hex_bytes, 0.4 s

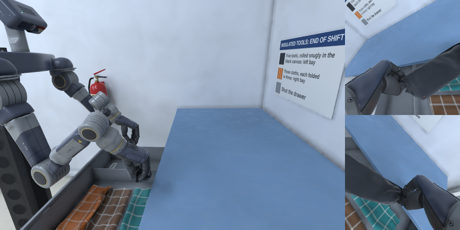R -133 387 555, -1 100 5, 95 -1 30, 0, tips 14 38 125, 22 50 126, 5 49 125, -13 47 122, -28 49 110. L -201 371 771, 4 99 -11, -95 0 -30, 0, tips 19 -44 122, 22 -58 126, 5 -47 126, -12 -47 121, -27 -49 110. Base. Camera 1282, -1 30 95, 100 4 0

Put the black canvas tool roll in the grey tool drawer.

800804802800800800FF38008008008008008008008008008008008008008008008007FC802800800800FFF8008008008008008008008008008008008008008008007D47B6846
